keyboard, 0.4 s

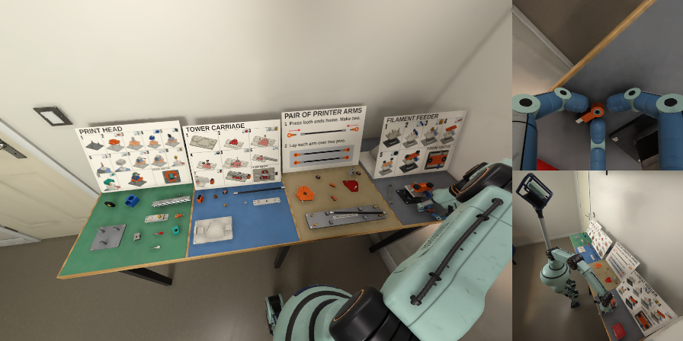R 759 696 348, 0 100 1, -45 0 89, 25, tips 0 -20 133, 18 10 133, -18 11 133. Base. Head -8 50. Camera 696, 0 77 64, 100 0 0

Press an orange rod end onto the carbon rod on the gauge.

> f3 x5 thumb 0 4 -1 index -4 -2 0 middle 4 -3 0
